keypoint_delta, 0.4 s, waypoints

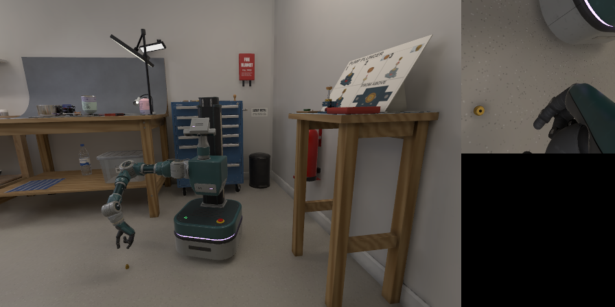R -599 714 1027, -22 92 -31, 86 33 38, 18, tips 15 24 124, 15 70 125, 6 43 74, -10 40 66, -22 39 59. Base. Camera 884, 0 20 98, 100 2 0

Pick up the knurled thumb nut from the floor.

R468571566528477443546467426t500500500i500500500m500500502r500500500l500501500 B500500500
